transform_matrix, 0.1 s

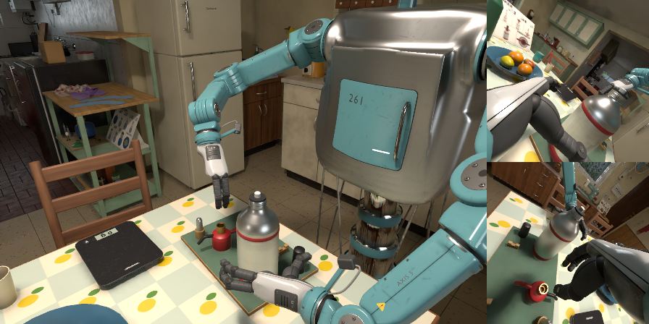R 454 -179 169, 0 0 -100, 43 90 0, 40, tips 15 20 124, 24 74 125, 6 75 126. L 490 39 147, -48 -86 -17, -88 48 0, 96, tips 15 36 106, 22 -130 107, 4 -130 108. Base. Camera 814 421 594, -53 -73 -42, -80 59 -2
right matrix: -0.902 0.432 -0.002 0.454 0.432 0.902 0.001 -0.179 0.003 0.000 -1.000 0.169; gripper: 0.040; thumb: 0.015 0.020 0.124; index: 0.024 0.074 0.125; middle: 0.006 0.075 0.126
left matrix: -0.078 -0.875 -0.477 0.490 -0.148 0.483 -0.863 0.039 0.986 0.003 -0.167 0.147; gripper: 0.096; thumb: 0.015 0.036 0.106; index: 0.022 -0.130 0.107; middle: 0.004 -0.130 0.108
base: 0.000 0.000 0.000

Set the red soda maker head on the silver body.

right matrix: -0.933 0.359 0.002 0.454 0.359 0.933 -0.003 -0.186 -0.003 -0.002 -1.000 0.127; thumb: 0.015 0.019 0.124; index: 0.024 0.075 0.125; middle: 0.006 0.074 0.126
left matrix: -0.079 -0.875 -0.477 0.490 -0.148 0.484 -0.863 0.039 0.986 0.002 -0.167 0.148; index: 0.021 -0.130 0.107
